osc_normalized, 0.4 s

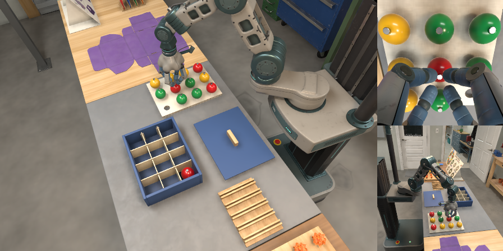R 499 -328 86, 0 0 -100, 65 76 0, 20, tips 0 -19 158, 19 0 157, 0 20 158, -19 0 157. Base. Camera 662 509 931, -14 -56 -82, -94 33 -7

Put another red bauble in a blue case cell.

[-0.009, -0.002, -0.084, 0.000, 0.000, 0.000, 0.75, 0.000, 0.000, 0.000, 0.000, 0.000, 0.000, 0.000, 0.000, 0.000, 0.000, 0.000, 0.000, 0.000, 0.000, 0.000]
